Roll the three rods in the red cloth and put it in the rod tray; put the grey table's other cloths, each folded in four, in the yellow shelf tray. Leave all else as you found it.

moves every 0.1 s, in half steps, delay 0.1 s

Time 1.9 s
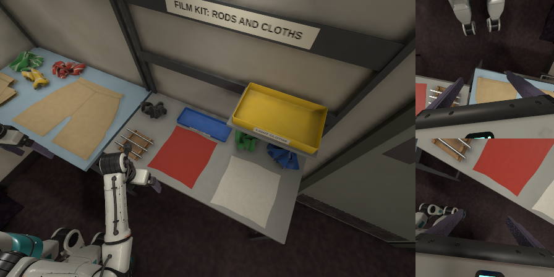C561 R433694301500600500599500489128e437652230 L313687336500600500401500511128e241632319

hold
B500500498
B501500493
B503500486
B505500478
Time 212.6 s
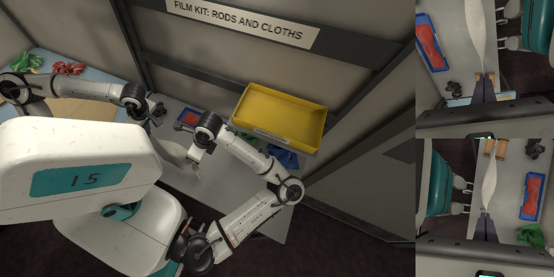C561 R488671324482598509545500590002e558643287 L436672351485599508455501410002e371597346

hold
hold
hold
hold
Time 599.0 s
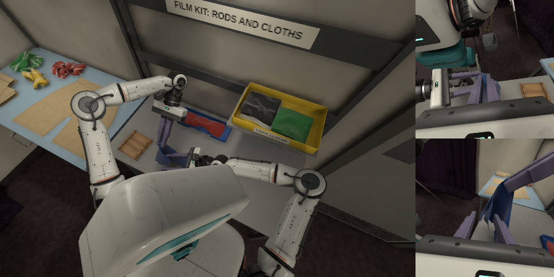C561 R452697330412542521523500597053e577644289 L451673339469570436410500544011e411612340

hold
hold
hold
hold
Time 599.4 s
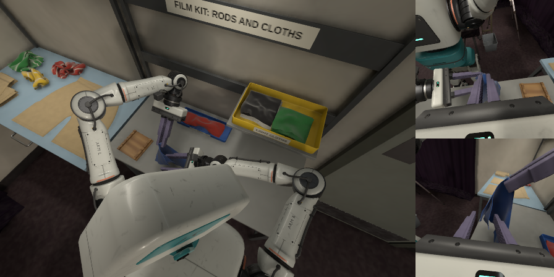C561 R451697330412542522524500597052e576643289 L451673339469570436410500544011e411612340

hold
hold
R498500500500500500482
R496502501500500500464
R496502501
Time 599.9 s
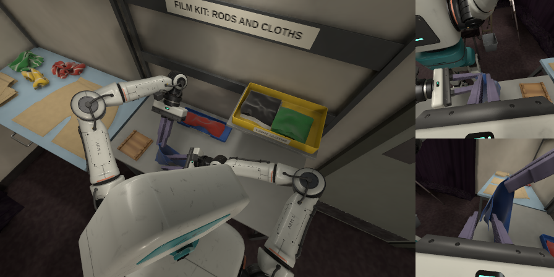C561 R451697330412542521524500597031e576643289 L451673339469570436410500544011e411612340

R498502502
hold
hold
hold
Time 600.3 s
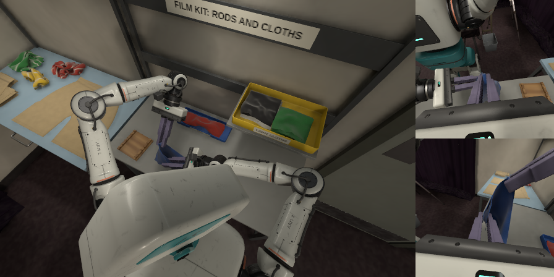C561 R450698331412542521524500597014e575644289 L451673339469570436410500544011e411612340

R500500498500500500493
R500500500500500500493
R500500500500500500493
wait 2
R500500500500500500495
hold
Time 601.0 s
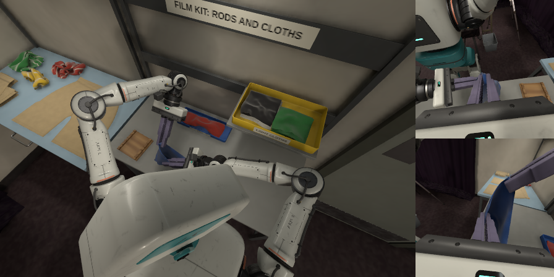C561 R450698331412542521524500597004e575644289 L451673339469570436410500544011e411612340

hold
hold
hold
hold
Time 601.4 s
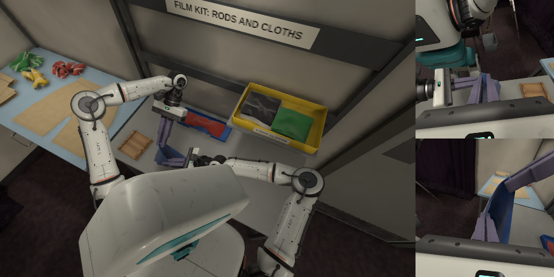C561 R450698331412542521524500597003e575644289 L451673339469570436410500544011e411612340

hold
hold
hold
hold
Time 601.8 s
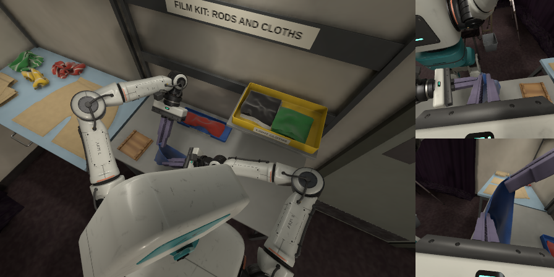C561 R450698331412542521524500597003e575644289 L451673339469570436410500544011e411612340

hold
R504498499500500498500 L502500500500498500500
R506496499499500496500 L504498499500494500500
R508494498499502494500 L504496501500492498500
R510494500499502494500 L502496502502492498500e488510502
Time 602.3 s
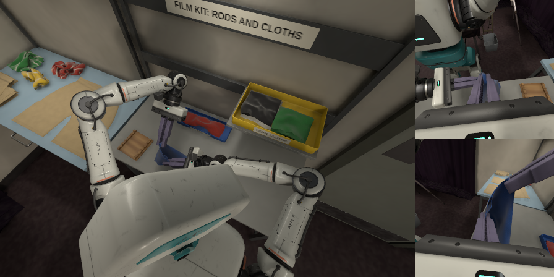C561 R451697330413544521524500597003e575642289 L451673339470570436409500543011e411612340

R512494500501502494500 L504496501502492500500
R514492497499502494500 L506494501502490500500e487510505
R516488497498502492500 L506492501502488498500
R516488499498502490500 L506494501499486496500e480512502
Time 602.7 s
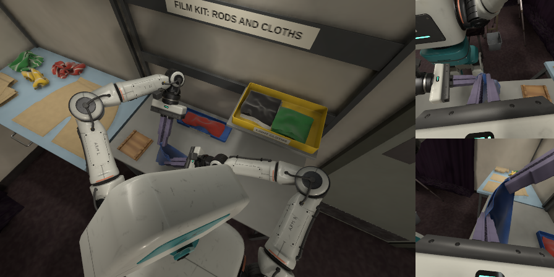C561 R454695330415547523525499597003e575635287 L453672339475571435407501536011e408613341

R518488498498504490500 L508492500502484498500e480516502
R522486498500504488500 L511490502502482498500
R526482497499504486500 L513490502501480496500
R526480499497504484500 L513488502501478496500
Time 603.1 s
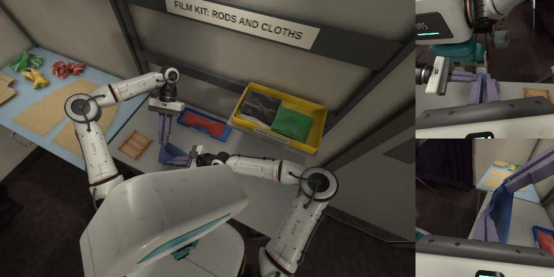C561 R458693330420554524528498596003e574625284 L454670340484572433403502525011e404616341

R528478498499504484500 L513488502503476495500e473506495
R531474500498506482500 L515486501503474495500e469512496
R533474500496506480500 L516486501501472496500e468512494
R535472499498506480500e491456465 L517484503501470496500e466514493
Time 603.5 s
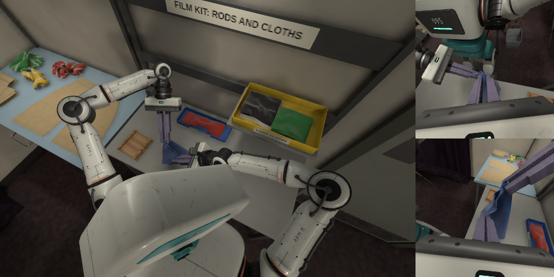C561 R464687329428564526531496595003e572613277 L457667340499574433400505507011e398617340

R536468499498508478500e493462467 L517484503503468495500e461518489
R536466499497508476500e489464467 L519484502503468493500
R535466503497506476500e484462469 L519482502503466493500
R535466503498506478500 L519482502503466493500e460514484
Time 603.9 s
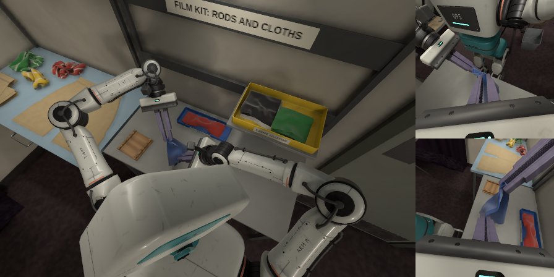C561 R472681329441575529535492593003e570604269 L461664341518575436402509484011e390620337

R535464501498508478500 L519482504503466495500e458522484
R533464502497508476500e482476479 L519482504503466495500
R531464504497508476500e486486491 L519482502503466493500
R534464506498508478500e482484489 L519484502503466493500e464520481
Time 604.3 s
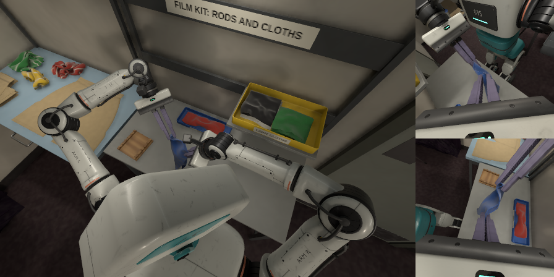C561 R480673330456585530538488592003e566597264 L465660341536575445410514459011e382623334

R531464504498506478500 L517484503503468495500e467526486
R527466503498506478500e476486494 L517484503503470495500
R525468503498506480500e482494504 L517484503503472495500
R525470505498506482500e480494502 L515486503503472495500
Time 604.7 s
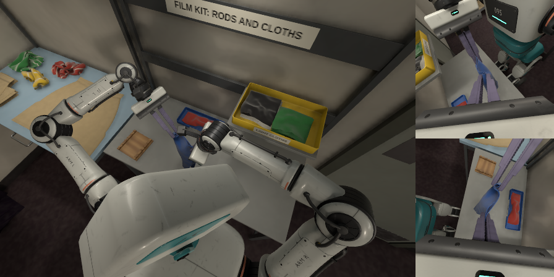C561 R487665330472591530541483590003e562594262 L469656342551575458423518439011e375627330

R524470506498506482500 L515486503503474495500
R519474504497506484500 L513488502501478496500e484518493
R515476505497504486500 L511490502501480496500e487520496
R515480505500504488500e483496505 L511492502501482496500
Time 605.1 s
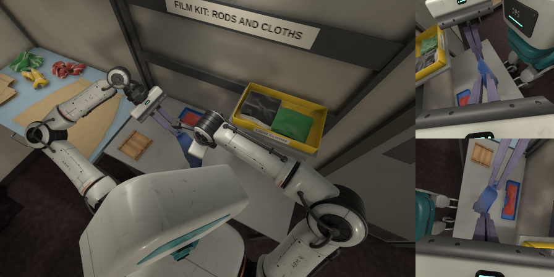C561 R492658331486595529542479588003e557592262 L473653342561574470437522426011e371630327

R513482504500504488500e489502508 L508490500502484498500
R511482504500504490500e489502508 L508492500502486498500
R509486502500504492500 L507494503502488498500
R509488502500502492500 L504494501502490498500
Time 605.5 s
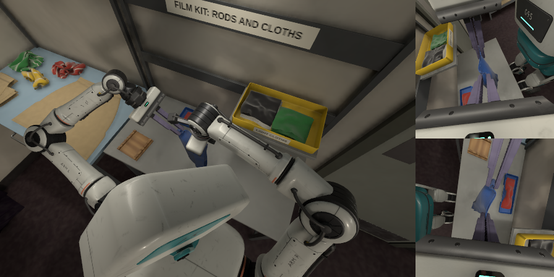C561 R494654332495596528543476587003e554592263 L475652342566573479448524418011e369632325

R509488502499502494500 L504494501502490498500e498508500
R507490503499502496500 L504496501500492500500
R505492503499502494500 L504498501500492500500
R505492503 L504496499502494500500
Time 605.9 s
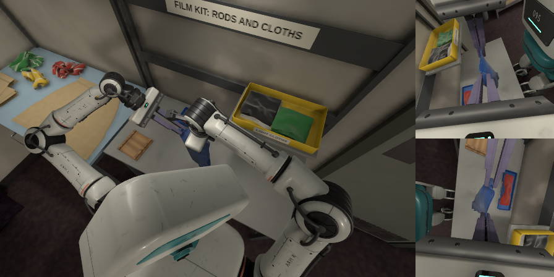C561 R496652332500596528543475587003e552591263 L476650343568572485454525415011e368633325

hold
hold
hold
hold
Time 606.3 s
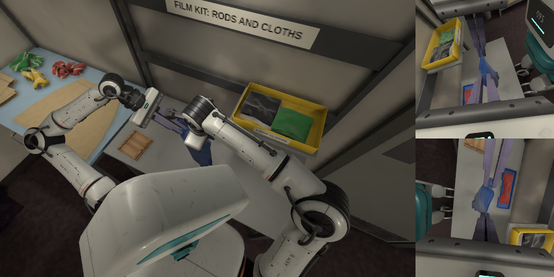C561 R497651333502596528543474587003e551591263 L476650343568572487456526414011e368633325

hold
hold
hold
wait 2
R504496497 L504498499498496500500
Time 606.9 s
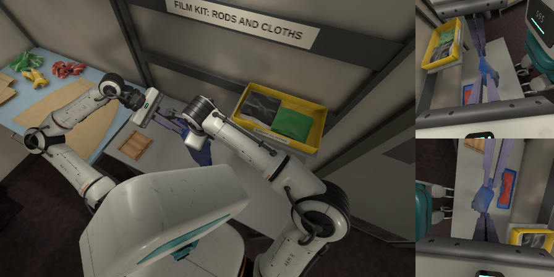C561 R497651333502596528543474587003e551591263 L476650343568572487456526414011e368633325

R507494496500498498500 L509494496
R511492496 L511492494500498498500
R513490495502500500500 L511490496502498498500
R513488493 L511488496
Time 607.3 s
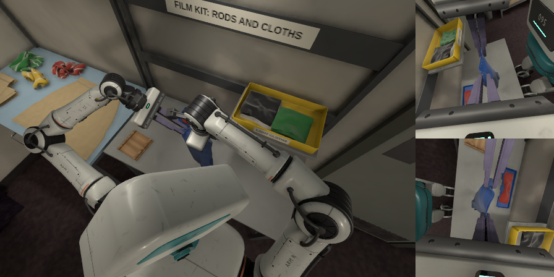C561 R499649332502596528542474587003e551591263 L478649342569571488458525413011e368632325

R515488491502500498500 L515488493502500500500
R517486493504500497500 L517486493504502499500
R519484492 L519484492504502497500
R522482489504500499500e525504495 L523480491504500497500
